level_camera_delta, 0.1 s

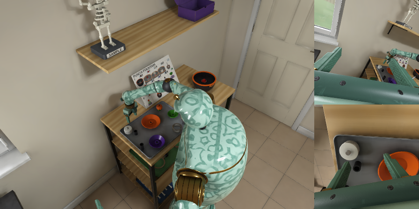R -237 1179 1083, -1 100 -1, 50 1 87, 76. L -296 791 279, -49 7 87, 86 -17 49, 110. Base. Camera 1289, -3 70 72, 100 4 0

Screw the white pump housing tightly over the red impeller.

R500500500500500500500 L500500501 B517529500
